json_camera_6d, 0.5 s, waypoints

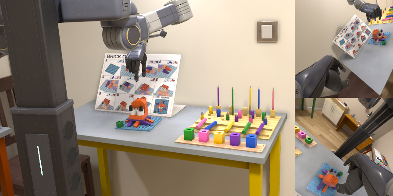R -30 -93 1744, 7 96 28, -37 28 -88, 41, tips 15 8 124, 15 85 126, 6 43 74, -10 40 66, -22 39 60. L -494 -181 1816, 8 96 28, -78 23 -59, 12, tips 15 -28 124, 16 -67 126, 6 -43 74, -10 -40 66, -21 -39 59. Base. Camera 600, -7 -96 -27
{"right": {"position": [-0.030, -0.093, 1.744], "rotation": [0.925, 0.037, -0.378, -0.372, 0.283, -0.884], "gripper": 0.041, "thumb": [0.015, 0.008, 0.124], "index": [0.015, 0.085, 0.126], "middle": [0.006, 0.043, 0.074], "ring": [-0.010, 0.040, 0.066], "little": [-0.022, 0.039, 0.060]}, "left": {"position": [-0.494, -0.181, 1.816], "rotation": [0.627, 0.169, -0.761, -0.776, 0.230, -0.588], "gripper": 0.012, "thumb": [0.015, -0.028, 0.124], "index": [0.016, -0.067, 0.126], "middle": [0.006, -0.043, 0.074], "ring": [-0.010, -0.040, 0.066], "little": [-0.021, -0.039, 0.059]}, "base": [0.000, 0.000, 0.000]}

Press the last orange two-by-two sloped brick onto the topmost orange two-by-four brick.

{"done": true}
